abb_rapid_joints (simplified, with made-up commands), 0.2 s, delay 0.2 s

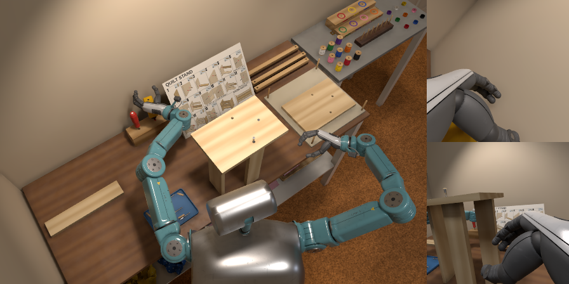R joints 16 125 -12 105 -155 -61 -51, 461 -280 1069, -21 80 -55, 84 44 32, 38, tips 15 20 124, 21 73 125, 4 73 125. L joints 122 20 -120 60 -156 87 13, 808 348 1071, 96 29 1, 29 -96 -1, 64, tips 15 -7 124, 21 -86 125, 4 -87 125. Torso joints 146. Base. Camera -258 111 2397, 51 -2 -86, -8 -100 -2
T_ROB_R: MoveAbsJ [15.9,124.5,-11.8,104.8,-154.6,-61.1,-51.3], v10, fine, tool0;
T_ROB_R: g_MoveTo 38.2;
T_ROB_R: Set_thumb [15.0,20.2,123.9];
T_ROB_R: Set_index [21.0,73.4,125.4];
T_ROB_R: Set_middle [3.9,73.3,125.0];
T_ROB_L: MoveAbsJ [122.1,19.8,-120.1,59.7,-155.5,87.2,13.0], v10, fine, tool0;
T_ROB_L: g_MoveTo 64.2;
T_ROB_L: Set_thumb [15.2,-7.4,124.3];
T_ROB_L: Set_index [20.7,-86.5,125.1];
T_ROB_L: Set_middle [4.3,-86.6,125.2];
Set_torso [146.2];
Set_base [0.0,0.0,0.0];

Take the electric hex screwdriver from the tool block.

T_ROB_R: g_MoveTo 38.3;
T_ROB_R: Set_thumb [14.8,19.6,124.3];
T_ROB_R: Set_index [20.5,73.5,125.4];
T_ROB_R: Set_middle [4.1,73.5,125.2];
T_ROB_L: MoveAbsJ [116.1,19.1,-121.4,58.7,-157.8,87.6,18.5], v200, fine, tool0;
T_ROB_L: g_MoveTo 63.9;
T_ROB_L: Set_thumb [15.1,-7.1,124.2];
T_ROB_L: Set_index [20.7,-86.3,125.1];
T_ROB_L: Set_middle [4.5,-86.4,125.2];
